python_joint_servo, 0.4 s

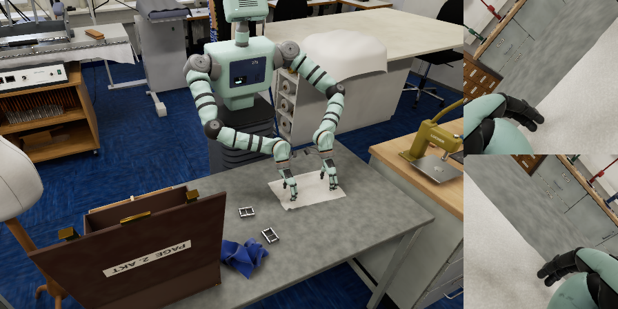R joints 57 16 -68 69 41 -79 100, 545 -8 20, 1 0 -100, 100 -6 1, 66, tips 13 0 105, 18 79 106, 3 78 105. L joints 52 43 -69 83 44 -58 80, 559 179 20, 2 0 -100, -100 7 -2, 66, tips 13 0 104, 18 -79 105, 4 -79 105. Torso joints 312. Base. Camera 1308 -578 935, -74 30 -61, 38 92 -2
right.servo_j([0.995, 0.277, -1.195, 1.213, 0.719, -1.383, 1.744])
right.gripper.move(0.066)
right.move_thumb(0.013, 0.000, 0.105)
right.move_index(0.018, 0.079, 0.106)
right.move_middle(0.003, 0.078, 0.105)
left.servo_j([0.904, 0.744, -1.200, 1.441, 0.766, -1.020, 1.394])
left.gripper.move(0.066)
left.move_thumb(0.013, 0.000, 0.104)
left.move_index(0.018, -0.079, 0.105)
left.move_middle(0.004, -0.079, 0.105)
torso.move(0.312)
base.move(0.000, 0.000, 0.000)

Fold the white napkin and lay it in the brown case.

right.servo_j([0.996, 0.274, -1.197, 1.201, 0.716, -1.372, 1.739])
right.move_index(0.018, 0.079, 0.105)
left.servo_j([0.903, 0.743, -1.201, 1.438, 0.765, -1.017, 1.393])
left.move_index(0.018, -0.078, 0.105)
